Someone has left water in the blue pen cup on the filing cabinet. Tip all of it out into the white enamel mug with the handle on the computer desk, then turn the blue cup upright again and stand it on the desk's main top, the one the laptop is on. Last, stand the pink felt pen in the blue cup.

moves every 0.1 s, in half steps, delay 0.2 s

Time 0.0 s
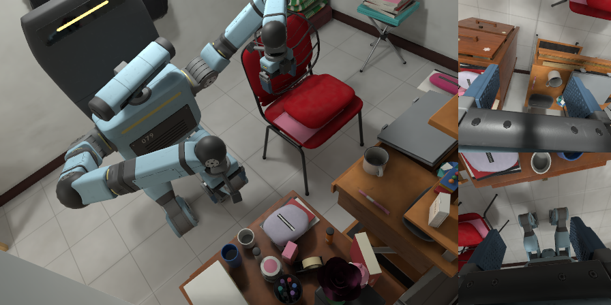C554 R457702360500600500422500438094e358671352 L502692450500600500578500562094e507671547

hold
R493500497 L499502496499504498500
R485498493 L495504489496510498500e509508491
R467496484 L488510476493522497500
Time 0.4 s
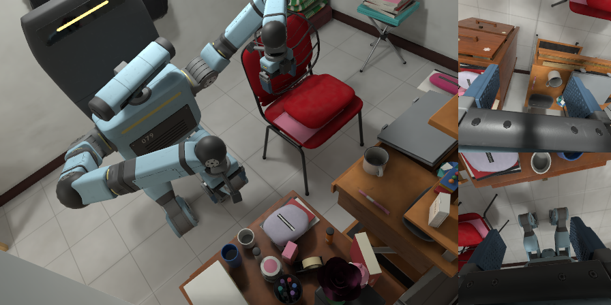C554 R457702360500600500422500438094e358671352 L502692450500600500578500562094e507671547

R450494477 L485518462490536497500
R432492469 L479522449487548495500
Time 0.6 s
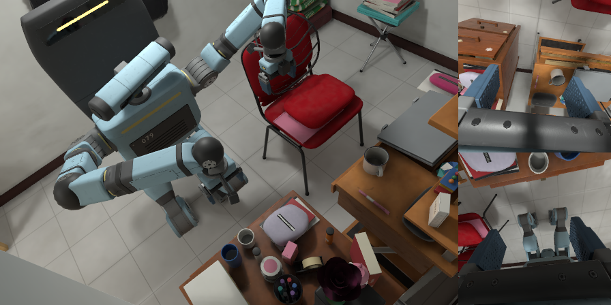C554 R455702359500600500422500438094e357671351 L501693448501600498582501558094e507672546

R422492465 L475524440484556491497
R418492463e419496471 L472526436483560490500e509502467
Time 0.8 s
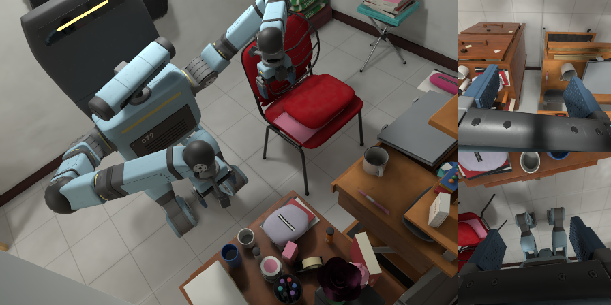C554 R448701356500600500422500438094e351671348 L500695443502600494590501544094e509672544

R416490461e418496477 L471526435482562488500e508500465
R416490461e419502479 L473526433482562485500e508504463
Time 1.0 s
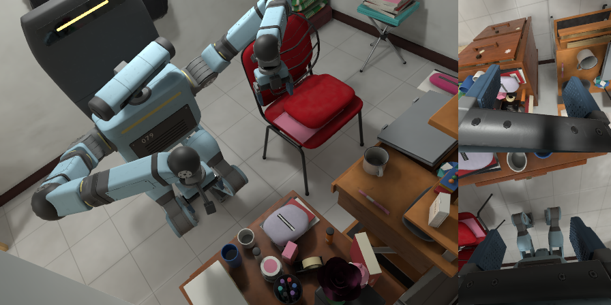C554 R439700352500600500422500438094e343671344 L497698436503599487597500523091e510673540

R418492463e420506480 L472526432483562483497e510506459
R423492464e427508483 L472526432483560480500e510506459
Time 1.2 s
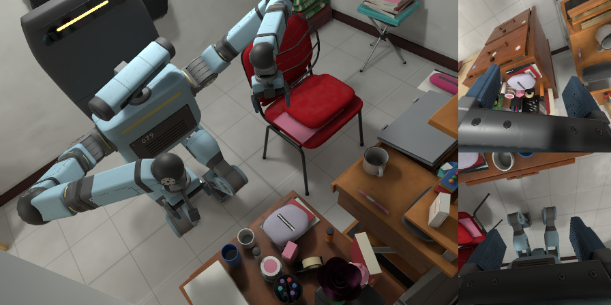C554 R430699348500600500422500438094e334670342 L494701429504598480600496499091e511673536

R431490468e435506487 L471526435482560478500e508504460
R447494476e451506493 L471526435484560477500e507504458
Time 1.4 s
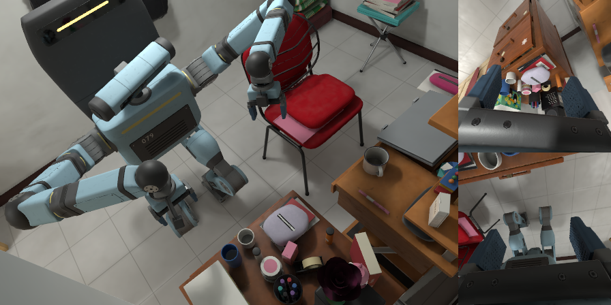C554 R421698344500600500422500438094e325671340 L491704421505596473596488476088e512674531

R465496485 L472526436484558474500e505506455
R483498493 L471526435485556471500e505506455
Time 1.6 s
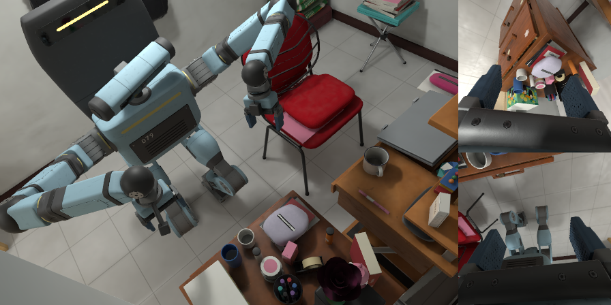C554 R414697341501600500422500438094e317672338 L487707414506594465587478456088e513674527

R495500496 L471526435484556470496e504506453
R500500500 L470526436484556467500e503504452
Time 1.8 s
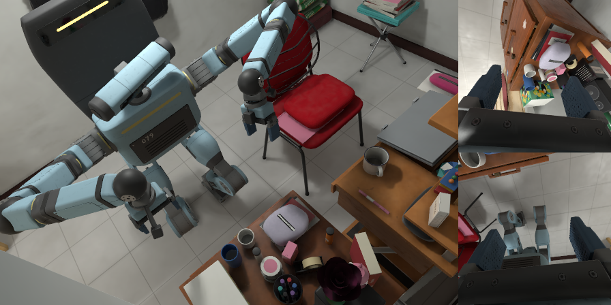C554 R410697339500600500422500438094e313673338 L484710407507591459572467439088e514674521

L470524436486554466500e500504448
L469524434486552463500e498504448
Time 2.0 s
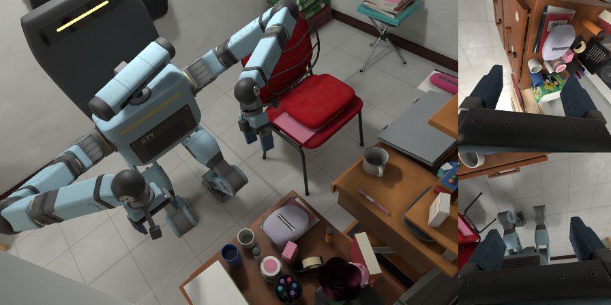C554 R410697339500600500422500438094e312673337 L481713399508587452553455428084e514675516

L469526434485552462500e495504447
L469526434486552459500e494502446
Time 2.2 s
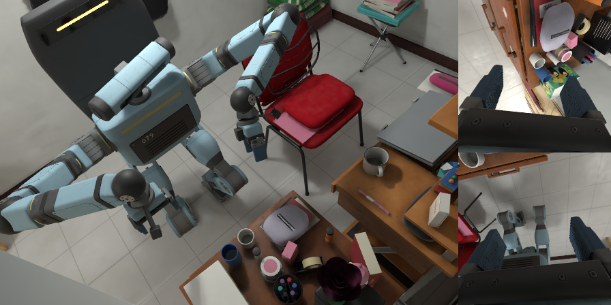C554 R410697339500600500422500438094e312672337 L477715392509583446531446422084e514675510

L469528434486550456496e491500442
L467528435485548454500e488500440
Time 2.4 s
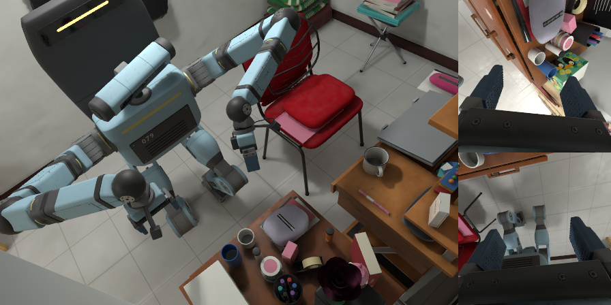C554 R410697339500600500422500438094e313673338 L474718385510579439506439421084e514676504

L467528435487546453500e483498441
L467528435487544450500
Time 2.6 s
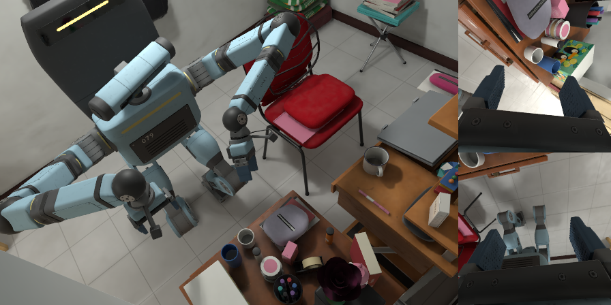C554 R410697339500600500422500438094e312672338 L470721378511574434480436426080e513676497

L464530435487542450500
L464532435488540448500
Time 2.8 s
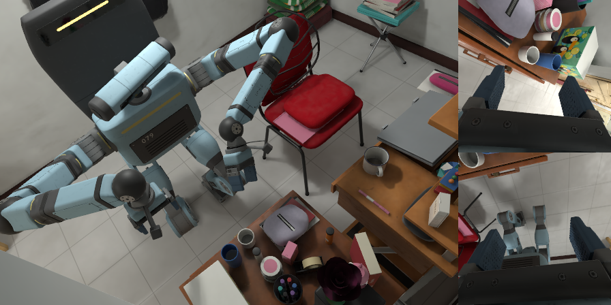C554 R410697339500600500422500438094e312672337 L466724370512569428456439434080e511676491

L465532436487538446496
L461534434488538445500
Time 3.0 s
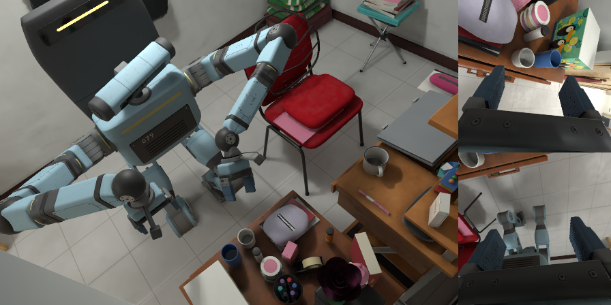C554 R410697339500600500422500438094e312673338 L462728363512563423435446446080e508676483

L460538433488536445494e460504425
L461538437488530448500e459508428
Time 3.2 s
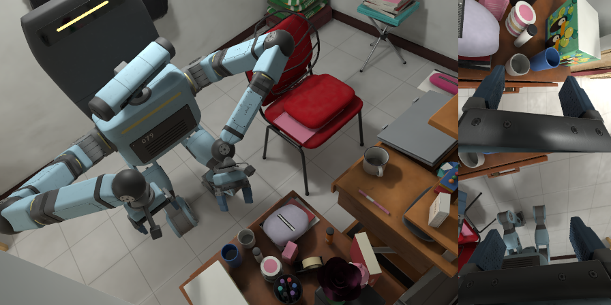C554 R410697339500600500422500438094e313673338 L458731356513556418418460459080e505677476

L464536445489524454500e464514435
L473528458492518464500e472514449
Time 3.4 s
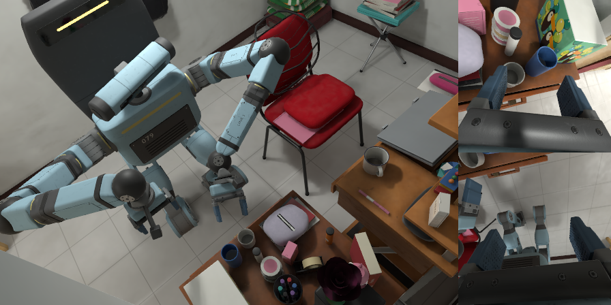C554 R410697339500600500422500438094e312673338 L453736349513550414407477472074e501677468

L483518473496512476500e480510468
L492510486498506487500
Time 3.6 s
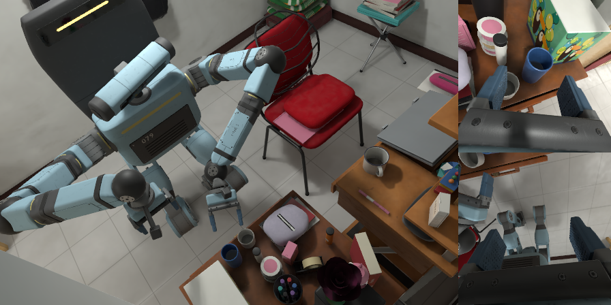C554 R410697339500600500422500438094e312672338 L449740343513545412402492481074e497679460

L497504495
hold
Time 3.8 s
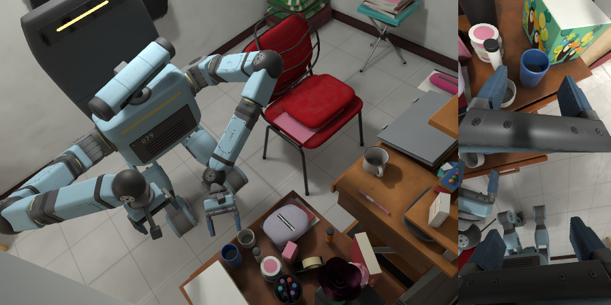C554 R410697339500600500422500438094e312673337 L448741341513543411401499485074e495680456

hold
L502500499
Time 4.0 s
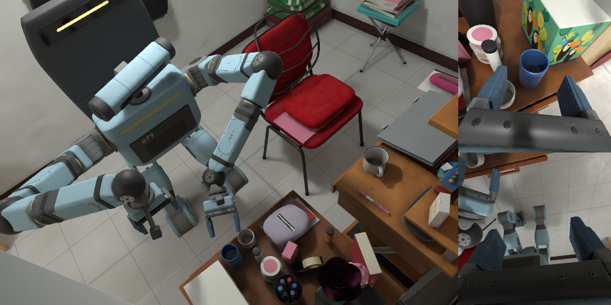C554 R410697339500600500422500438094e312673338 L447742340514543411401500485074e494680456

L501506492
L503514483
L505528469
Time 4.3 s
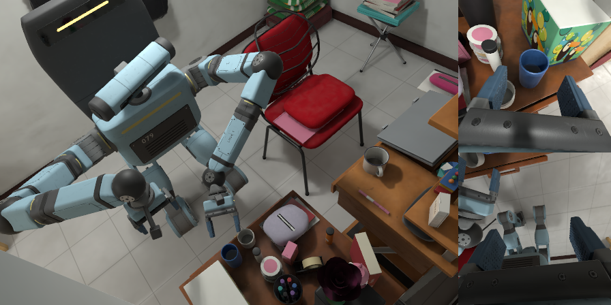C554 R410697339500600500422500438094e312673338 L448742340514543411401500485074e494680456

L507538458
L507540454
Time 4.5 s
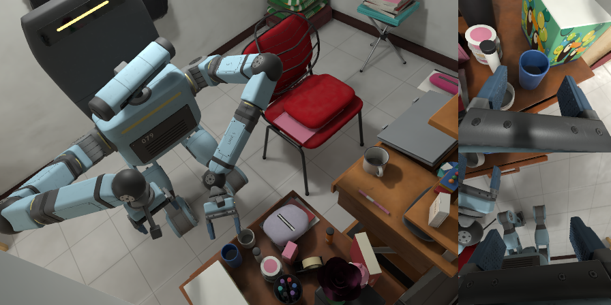C554 R410697339500600500422500438094e312673338 L448743338514543411401500485074e494681454

L508538455
L505532465
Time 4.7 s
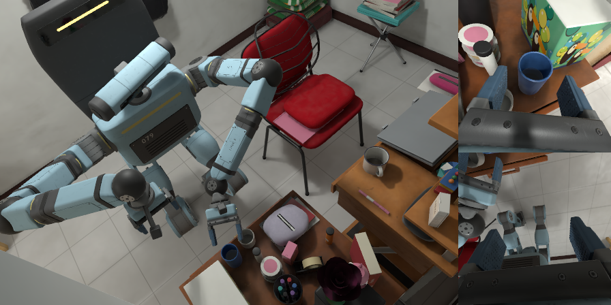C554 R410697339500600500422500438094e313673338 L449747334514543411401500485074e493685451

L504524475
L503514483
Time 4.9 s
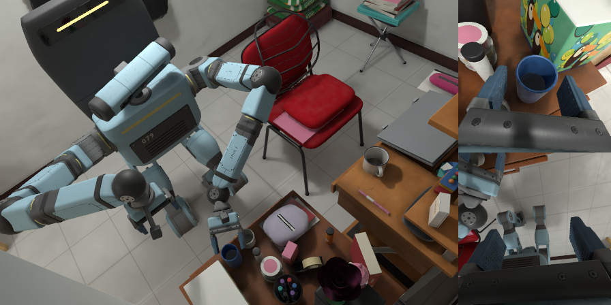C554 R410697339500600500422500438094e313673338 L449751329514543411401500485074e491689447

L500508490
L502504496
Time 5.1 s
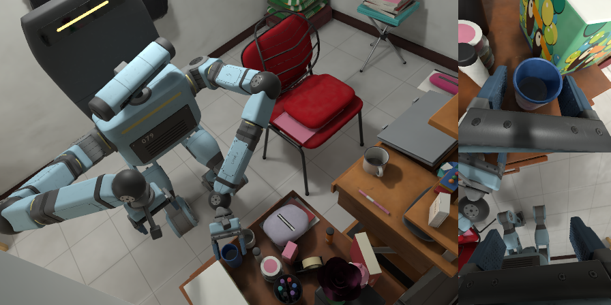C554 R410697339500600500422500438094e312673338 L450754326514543411401500485074e490692445

hold
hold
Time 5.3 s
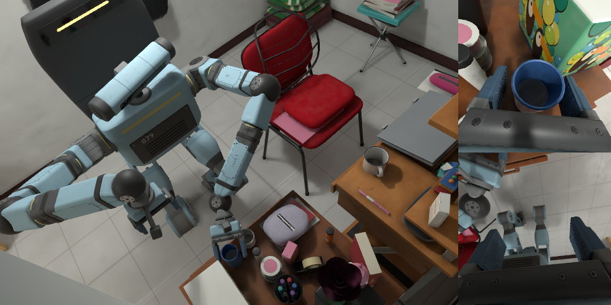C554 R410697339500600500422500438094e312673338 L450755324514543411401500485074e490693444

L500498500499502498460
L500498500499502498460
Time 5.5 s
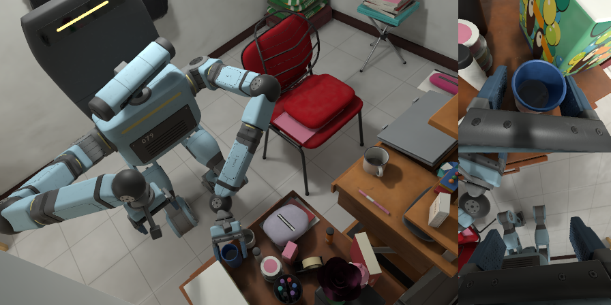C554 R410697339500600500422500438094e312673338 L450756324514543411401500485074e490693444

L500500500500500500460
L500500500501498502460
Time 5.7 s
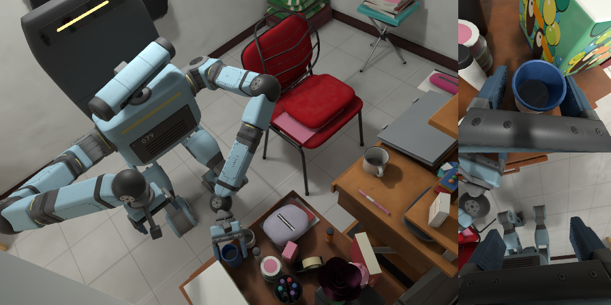C554 R410697339500600500422500438094e312673338 L450755324513542410401500485074e490693444

L500502500500500500490
L500502500500500500490
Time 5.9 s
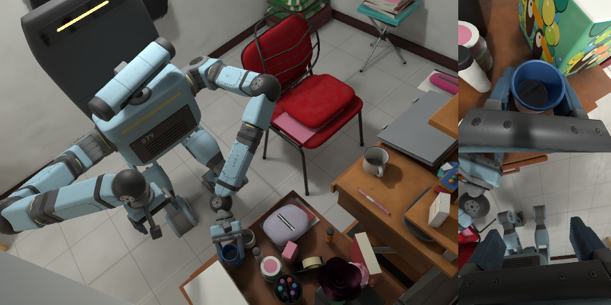C554 R410697339500600500422500438094e312673338 L450755324513542410401500486054e490693444

L500500500500500500490
hold
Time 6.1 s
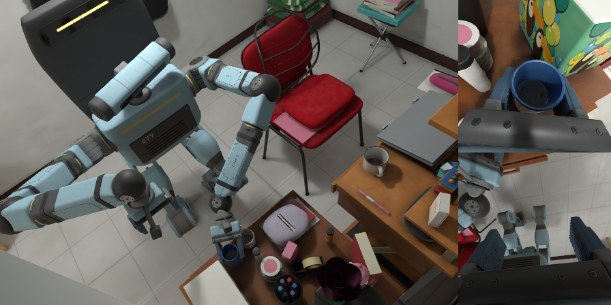C554 R410697339500600500422500438094e312673338 L450755324513542410401500485054e490693444

hold
hold
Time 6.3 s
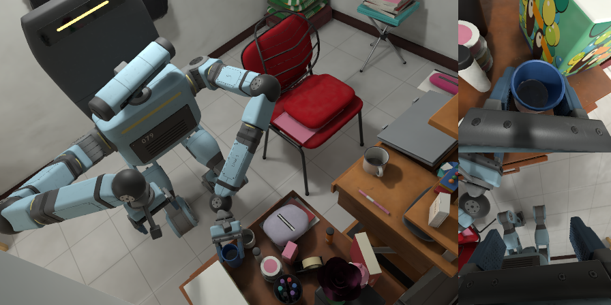C554 R410697339500600500422500438094e312673338 L450755324514542410401500485054e490693444

hold
L500496500
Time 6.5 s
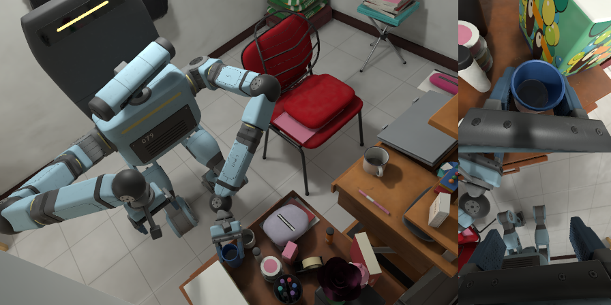C554 R410697339500600500422500438094e312673338 L450755324513542410401501485054e490693444

L500490500
L502478503
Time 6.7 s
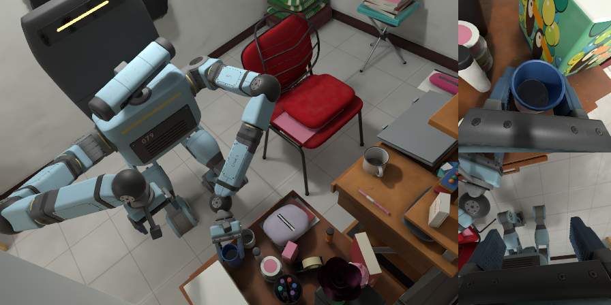C554 R410697339500600500422500438094e312673338 L450755324513542410401501485054e490693444

L506466508
L510454515498498501500
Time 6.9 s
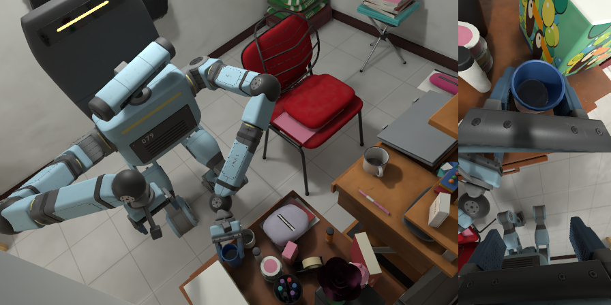C554 R410697339500600500422500438094e312673338 L450754324513542410401500485054e490692444

L517444520
L527438528500496500500
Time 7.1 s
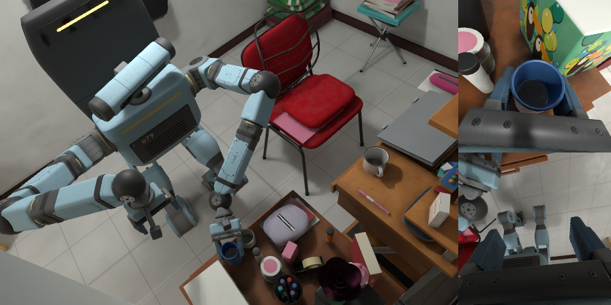C554 R410697339500600500422500438094e312673338 L451751325513542410401500485054e490690446

L537434532500494500500
L546442541501492502500
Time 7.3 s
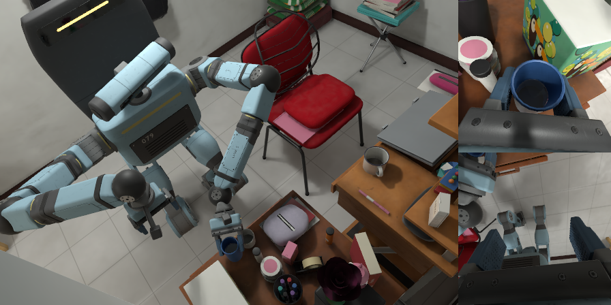C554 R410697339500600500422500438094e312673338 L453745327514542410401500485054e491686449

L559454549500490500500e520456559
L572466554500488500500
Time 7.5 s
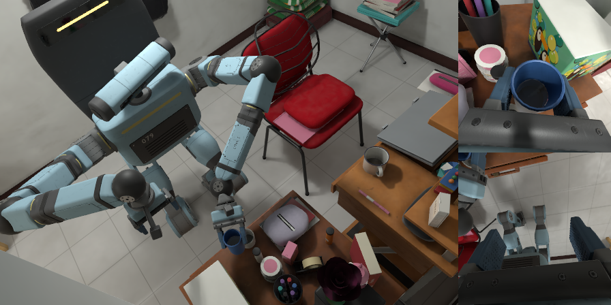C554 R410697339500600500422500438094e312673338 L457738331516542410402500482054e493680454

L577478558500486500500
L585490562502484499500
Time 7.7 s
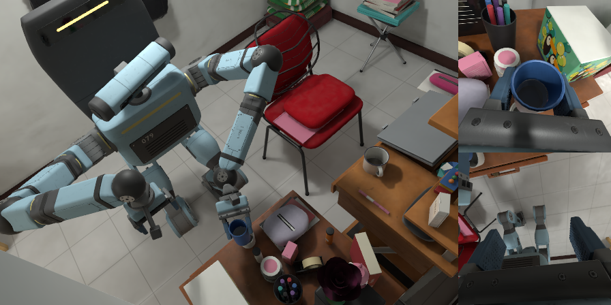C554 R410697339500600500422500438094e312673338 L463732336519542411402500479054e495675461

L590496566502484499500
L593500567500484500500
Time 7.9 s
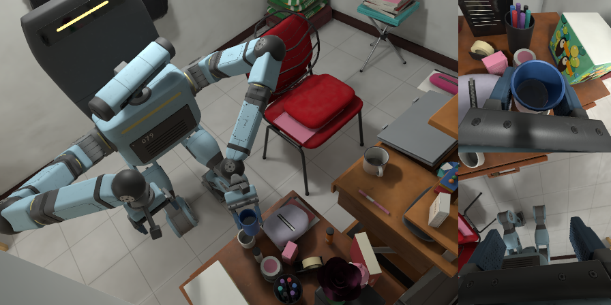C554 R410697339500600500422500438094e312673337 L471730343524542412404499474054e499673468

L593502567500482500500
L593502567500482500500e546528576
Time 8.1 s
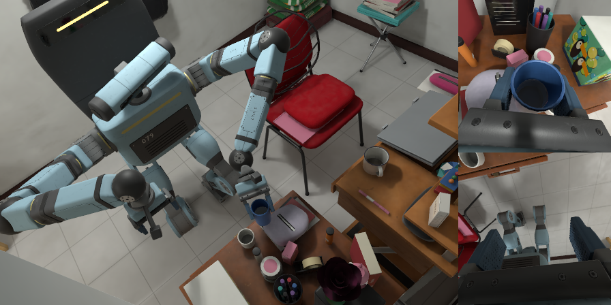C554 R410697339500600500422500438094e312673338 L482729350529542414405500468054e503672476

L591500568500482500500e545534578
L594504568500482500500e541540579
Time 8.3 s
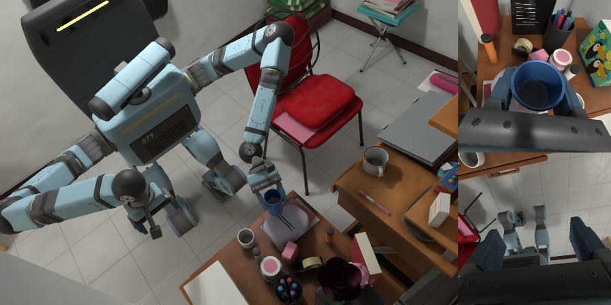C554 R410697339500600500422500438094e312673337 L492730358535542416408500462054e507673484

L590510566500484500500e538548576
L591518563500484500500
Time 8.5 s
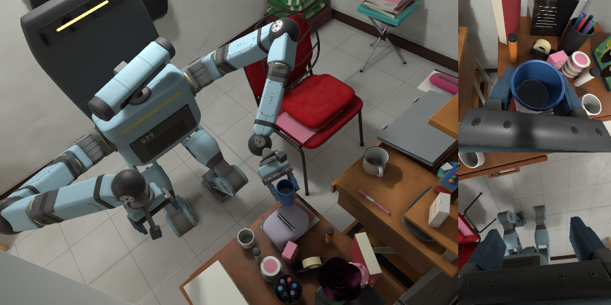C554 R410697339500600500422500438094e312672337 L502730365540542419411500455054e512677493

L589524560500484500500
L586534557500484500500e525554560
